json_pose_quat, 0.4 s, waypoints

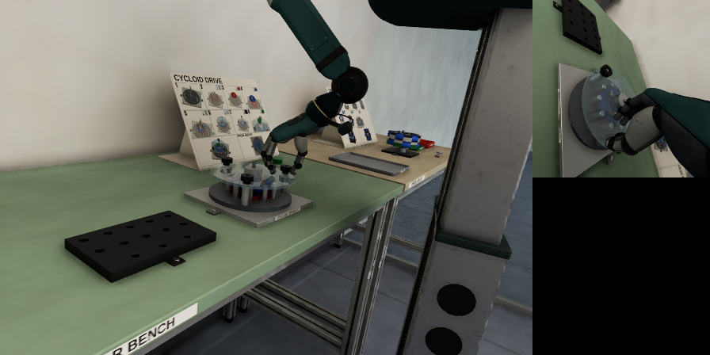R 298 22 88, 11 -24 -96, 91 41 0, 32, tips 16 22 125, 24 69 126, 7 70 125. Base. Camera 16 809 297, 36 -89 -27, -91 -41 12
{"arm": {"position": [0.298, 0.022, 0.088], "rotation": [0.112, 0.537, 0.833, -0.073], "gripper": 0.032, "thumb": [0.016, 0.022, 0.125], "index": [0.024, 0.069, 0.126], "middle": [0.007, 0.070, 0.125]}, "base": [0.000, 0.000, 0.000]}

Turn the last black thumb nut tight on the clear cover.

{"arm": {"position": [0.288, -0.015, 0.088], "rotation": [0.106, 0.603, 0.787, -0.081], "gripper": 0.029, "thumb": [0.015, 0.025, 0.124], "middle": [0.006, 0.069, 0.126]}}
